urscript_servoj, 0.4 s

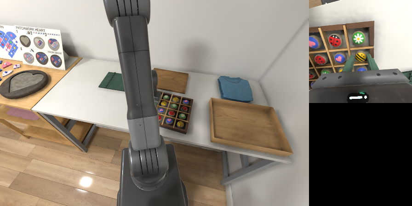R joints -5 38 114 0 28 29, 418 -35 862, 0 0 -100, 41 91 0, 39. Torso joints 476. Base. Camera -93 -7 1512, 63 -6 -77, -10 -100 0
servoj([-0.0860, 0.6610, 1.9850, -0.0072, 0.4924, 0.5146])
rq_move(164)
set_torso([0.476])
set_base([0.000, 0.000, 0.0000])

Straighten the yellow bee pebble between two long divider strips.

servoj([-0.0873, 0.6348, 1.9840, -0.0102, 0.5203, 0.5177])
set_base([0.000, 0.000, 0.0002])
